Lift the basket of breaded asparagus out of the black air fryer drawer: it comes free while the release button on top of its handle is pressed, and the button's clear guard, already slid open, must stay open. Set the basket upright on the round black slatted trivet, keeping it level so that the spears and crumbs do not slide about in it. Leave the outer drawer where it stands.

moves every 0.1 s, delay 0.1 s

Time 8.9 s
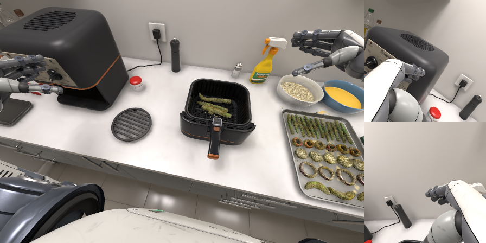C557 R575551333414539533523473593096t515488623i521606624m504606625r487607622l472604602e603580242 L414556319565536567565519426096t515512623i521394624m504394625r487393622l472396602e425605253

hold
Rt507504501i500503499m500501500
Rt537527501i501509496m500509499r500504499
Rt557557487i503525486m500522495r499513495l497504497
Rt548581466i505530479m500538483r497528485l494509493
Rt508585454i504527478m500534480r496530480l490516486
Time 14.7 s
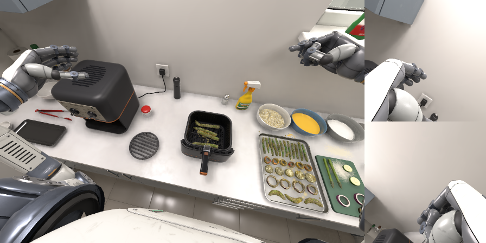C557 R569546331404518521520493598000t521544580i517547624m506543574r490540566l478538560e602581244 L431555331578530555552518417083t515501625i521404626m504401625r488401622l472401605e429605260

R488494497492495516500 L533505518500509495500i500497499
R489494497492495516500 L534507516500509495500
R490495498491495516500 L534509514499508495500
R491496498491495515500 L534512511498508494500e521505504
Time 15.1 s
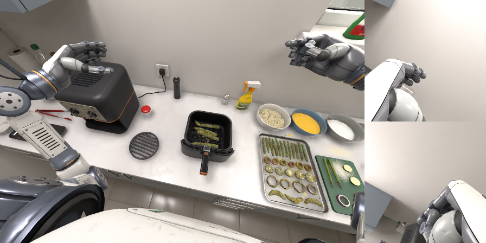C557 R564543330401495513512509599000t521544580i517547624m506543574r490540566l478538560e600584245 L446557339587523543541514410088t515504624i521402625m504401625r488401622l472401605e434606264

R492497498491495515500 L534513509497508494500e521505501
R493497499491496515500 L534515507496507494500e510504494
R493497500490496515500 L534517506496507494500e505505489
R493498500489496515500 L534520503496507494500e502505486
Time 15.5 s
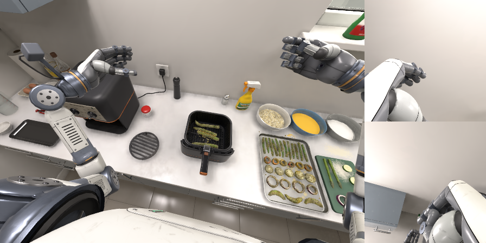C557 R560541329404474508501525597000t521544580i517547624m506543574r490540566l478538560e598586245 L461563343593517532531507405088t515505624i521401625m504401625r488401622l472401605e441608263

R494498500490496515500 L532521500495507494500e497503483
R495499500490496515500 L532523498494506494500e497503483
R496500500489496515500 L530523496494505494500e498503484
R497500501489496515500 L529525494494505494500e499503483
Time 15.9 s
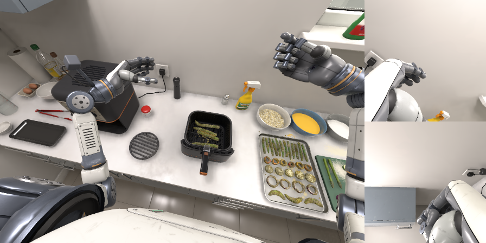C557 R558539329412454508488539591000t521544580i517547624m506543574r490540566l478538560e596588244 L476572344597510521521497402088t515505624i521401625m504401625r488401622l472401605e441610257

R497500502489496514500 L528526492493505495500e498501483
R498500502488496514500 L526527490493505495500e498501483
R499501502488496513500 L524527488493504495500e495500483
R499502502488496513500 L523528486492503495500e495500482
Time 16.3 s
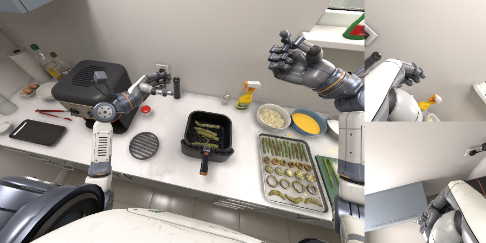C557 R557538330423437513473550582000t521544580i517547624m506543574r490540566l478538560e595590243 L489583340599503513513486402088t515505624i521401625m504401625r488401622l472401605e441611249

R499503502488497514500 L521528484492503496500e499500482
R499503502488497514500 L519528482492503496500e496498482
R499504502488496513500 L518528481492503496500e496498482
R499505502488497513500 L516529479492503497500e501498480
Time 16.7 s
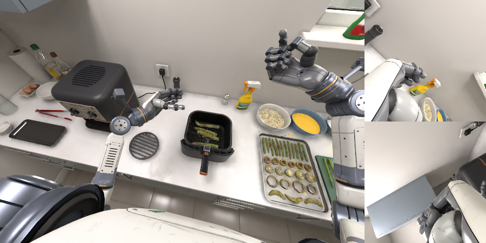C557 R557539331437426522458557570000t521544580i517547624m506543574r490540566l478538560e594591241 L498595333600498508507474404088t515505624i521401625m504401625r488401622l472401605e439611241

R499506503488497514500 L514528478492502497500e498497481
R499507503488497514500 L513529476492502497500e492495481
R499507503487497513500 L511528474491502497500e494495480
R500508503487497513500 L508527474491501498500
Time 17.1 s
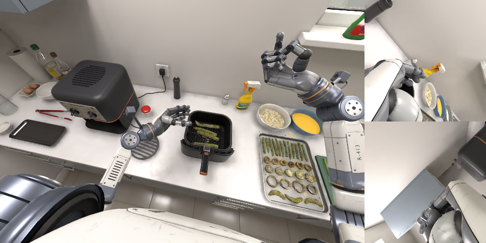C557 R557541332451420534443559557000t521544580i517547624m506543574r490540566l478538560e594592239 L505608323600493505502462407088t515505624i521401625m504401625r488401622l472401605e438609233

R500509502487497513500 L507527472492501498500
R500509502488497513500 L505525471492501498500
R500510503487498513500 L503525471492501498500e490491482
R500511504487498513500 L502525471492501499500e488490484
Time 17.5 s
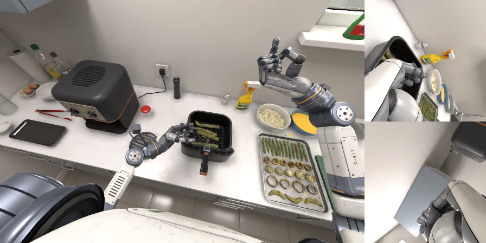C557 R557545334465419548429556543000t521544580i517547624m506543574r490540566l478538560e594593236 L508620311599490505500450413088t515505624i521401625m504401625r488401622l472401605e438607223

R500511504487497513500 L501525471492500499500
R501511503487497512500 L502527472492500499500
R501512503487498512500 L504529474493501499500e501495489
R501514503486498513500 L507531478494501499500e501498496
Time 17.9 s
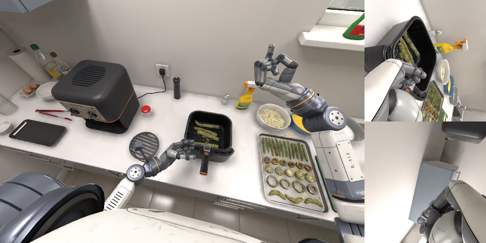C557 R558550336479425563417548529000t521544580i517547624m506543574r490540566l478538560e595592234 L509631298599489506498440420088t515505624i521401625m504401625r488401622l472401605e436603215

R500513503486498513500 L508533484495500500500e505502501
R500513502487498512500 L511535492497500500500e509508508
R500514502487498512500 L513536498e513511514
R500515501486498513500 L513532501e517511514
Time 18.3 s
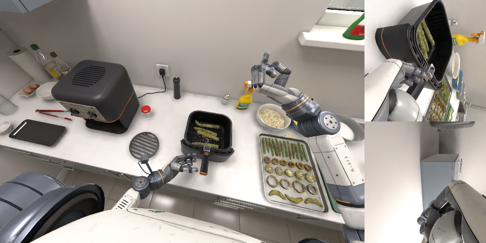C557 R559556338490437577409536518000t521544580i517547624m506543574r490540566l478538560e597591232 L513645291599488506497435424088t515505624i521401625m504401625r488401622l472401605e439604216

R499515501486499513500 L511526502
R499516500486499512500 L508519502
R499515499488499511500 L505513501
R499509499493499507500 L502507501
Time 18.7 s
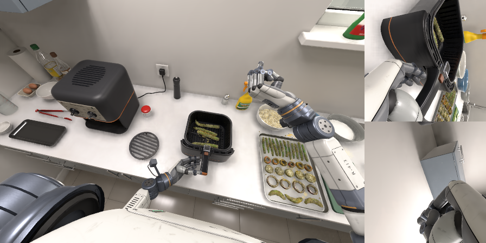C557 R559563339499454589403521510000t521544580i517547624m506543574r490540566l478538560e599589229 L518657291599488506497435424088t515505624i521401625m504401625r488401622l472401605e447608220

hold
R500500500499500500500
hold
hold
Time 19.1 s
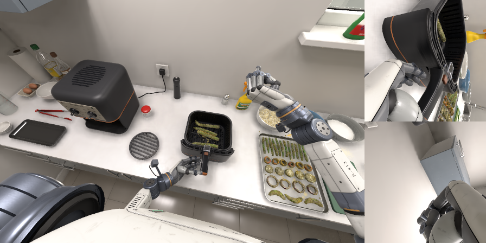C557 R558566339501460592401515508000t521544580i517547624m506543574r490540566l478538560e599588228 L518659291599488506497435424088t515505624i521401625m504401625r488401622l472401605e448608221

R499506499495500505500
R498513499489500510500
R498517498486499512500
R499518497486499513500
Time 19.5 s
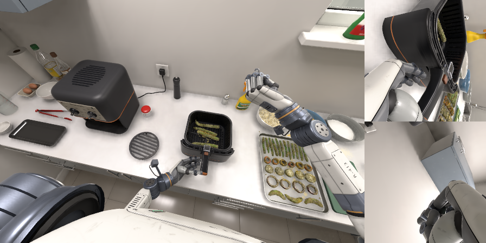C557 R558569338504468595401509507000t521544580i517547624m506543574r490540566l478538560e600587228 L518659291599489506497434425088t515505624i521401625m504401625r488401622l472401605e448608221

R498519497486500513500
R497519497486500512500
R497518496485500512500
R498519496485500512500
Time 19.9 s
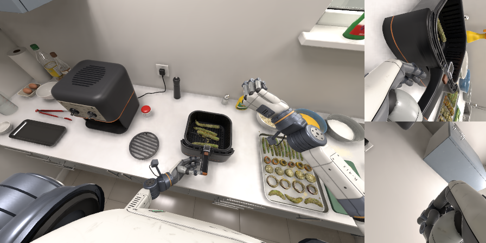C557 R557578337507490599401491506000t521544580i517547624m506543574r490540566l478538560e602585226 L518659291599489506497434425088t515505624i521401625m504401625r488401622l472401605e448608221

R497519495486500512500
R497519494486500512500
R496519494486500512500
R496518494486501511500
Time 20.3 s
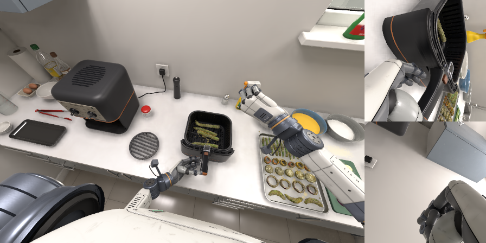C557 R556587335507514599404475510000t521544580i517547624m506543574r490540566l478538560e604581225 L518659291599489506497434425088t515505624i521401625m504401625r488401622l472401605e448608221

R496517493485501511500
R497517492485501512500
R497517491486501512500
R496517491486501511500
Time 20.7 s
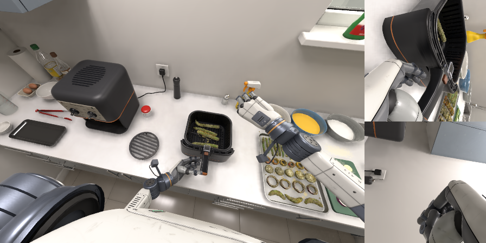C557 R555596332504536593410461519000t521544580i517547624m506543574r490540566l478538560e606578225 L518659291599489506497434425088t515505624i521401625m504401625r488401622l472401605e448608221

R495517490485502511500
R495516490485502511500
R495516489485502511500
R495516488486502511500
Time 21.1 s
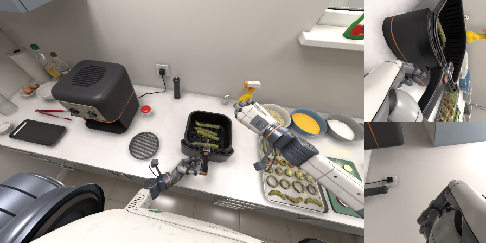C557 R552604327498556583418452530000t521544580i517547624m506543574r490540566l478538560e608575225 L518659291599489506497434425088t515505624i521401625m504401625r488401622l472401605e448608221

R495515488486502511500
R494515487485502511500
R494515487485503511500
R494515486485503511500
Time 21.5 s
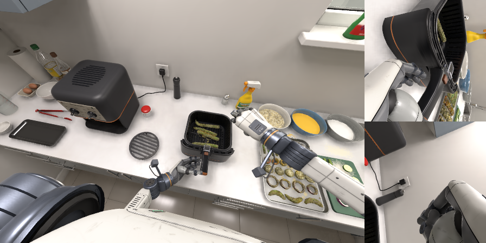C557 R550611321490572569427447544000t521544580i517547624m506543574r490540566l478538560e609572225 L518659291599489506497434425088t515505624i521401625m504401625r488401622l472401605e448608221

R494514485485503511500
R494514485485503510500
R494515484485503510500
R494515485485503510500
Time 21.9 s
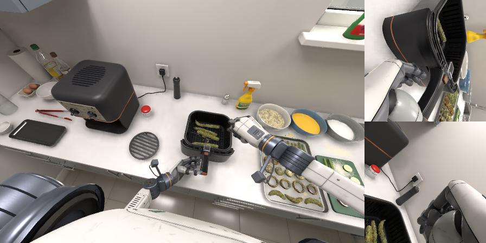C557 R547618314480583551439448560000t521544580i517547624m506543574r490540566l478538560e610569225 L518659291599489506497434425088t515505624i521401625m504401625r488401622l472401605e448608221

R494516485485503511500
R494516485485503511500
R494517484485502510500
R494517484485502510500
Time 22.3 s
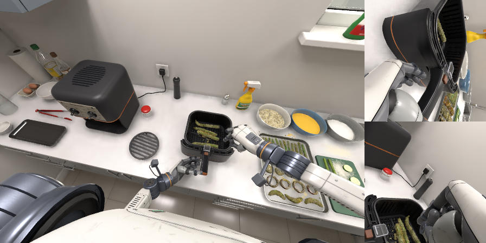C557 R544625307468589533450454573000t521544580i517547624m506543574r490540566l478538560e611567226 L518659291599489506497434425088t515505624i521401625m504401625r488401622l472401605e448608221

R495516487487503509500
R495516490489502507500
R496515493493501504500
R499514497497501502500
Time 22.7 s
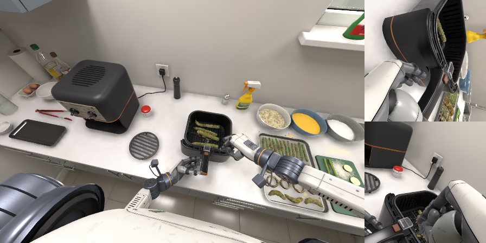C557 R541632300457589516458464583000t521544580i517547624m506543574r490540566l478538560e611566230 L518659291599489506497434425088t515505624i521401625m504401625r488401622l472401605e448608221

R500509499
R500503500
hold
R500500500
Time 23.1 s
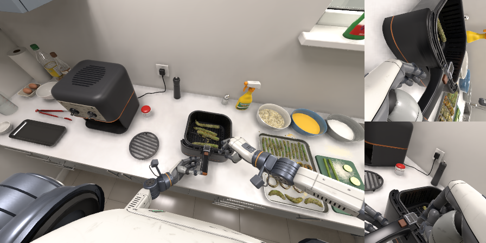C557 R540636299455588514459466584000t521544580i517547624m506543574r490540566l478538560e611568231 L518659291599489506497434425088t515505624i521401625m504401625r488401622l472401605e448608221

L501501500t500495500i500506500m500505500r500505500l500501501
R499500500 L503502502
R499501501 L507502505t500495500i500505500m500505500r500505500l500503501
R498502501 L513502503499499500500t500495500i500505500m500505500r500505500l500505502
R497502501 L518502500t500495500i500505500m500505500r500505500l500505502
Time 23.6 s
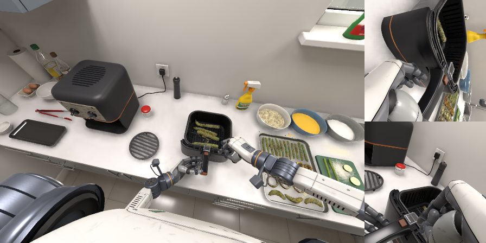C557 R540637300455588514459466584000t521544580i517547624m506543574r490540566l478538560e611568231 L519659292599488506497434425077t515499624i521407625m504406625r488406622l472404607e449609223

R496502501 L524501498t500495500i500505500m500505500r500505500l500506501
R496502502 L528499497t500495500i501500500m500505500r500505500l500505501e514502504
R496503502 L527498497t500496500i501499500m500505500r500505500l500502500e509502506
R496503502 L521499499t500496500m500505500r500505500l499499499e506502507
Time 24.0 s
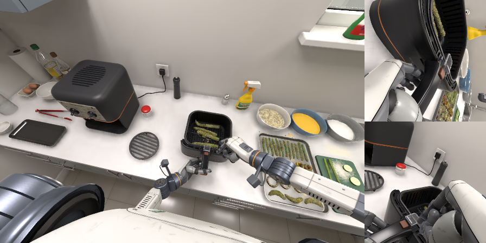C557 R539638300455588514459466584000t521544580i517547624m506543574r490540566l478538560e610570231 L529660292599488507498434425067t515493624i521410625m504413625r488412622l473415610e455609224

R496503502 L516500499t500496500m500505500r500505500l499497498e505502506
R496503502 L511500499t500496500m500505500r500505500l499497498e503501504
R496503502 L506500500t500496500m500505500r500505500l499494498
R496503502 Lt500496500m500505500r500505500l499492498
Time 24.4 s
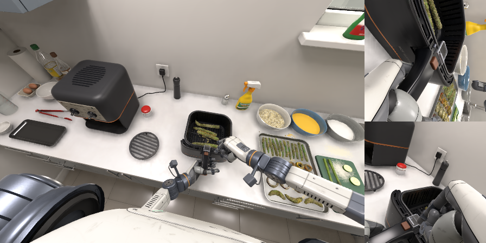C557 R537639301455588514459466584000t521544580i517547624m506543574r490540566l478538560e609573232 L537660291599489507498434425059t515489624i521409625m504419625r488419622l473418611e457610226

R496503501 Lt500496500m500505500r500505500
R495503501 Lt500496500m500505500r500505500
R496503502 Lt500496500m500505500r500505500
R496503502 Lt500496500m500505500r500505500
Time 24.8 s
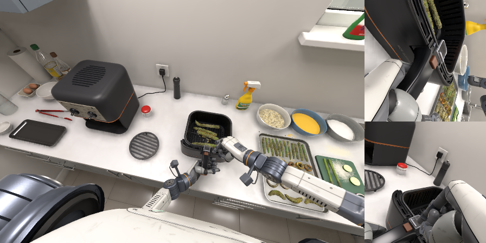C557 R535640302455588514459466584000t521544580i517547624m506543574r490540566l478538560e607575232 L537660291599488507498434425051t515484624i521409625m504426625r488425622l472410609e457610226

R496503502499499500500 Lt500497500m500505500r500505500
R496503502 Lt500497500m500505500r500505500
R496503502500500500500 Lt500497500m500505500r500505500
R495504501 Lt499497500m500505500r500505500
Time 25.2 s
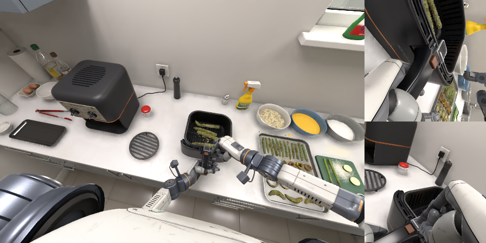C557 R533642303455588513458466584000t521544580i517547624m506543574r490540566l478538560e607576234 L537660291599488507498434425044t516480624i521409625m504432625r488432622l472410609e457610226

R496503501 Lt499497500m500505500r500505500
R497503502 Lt500496500m500505500r500505500
R496504502 Lt500496500m500505500r500505500
R496504501 Lt500496500m500505500r500505500
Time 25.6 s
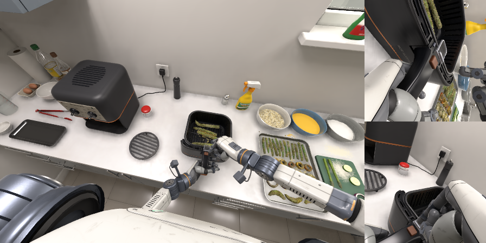C557 R531643303455588513458466584000t521544580i517547624m506543574r490540566l478538560e605579234 L537660291599488507498434425037t515476625i521409625m504439625r488438622l472410609e457610226

R497504501 Lt500496500m500505500r500505500
R497504502 Lt500496500m500505500r500505500
R498505501 Lt500496500m500505500r500505500
R499505500 Lt500496500m500505500r500505500
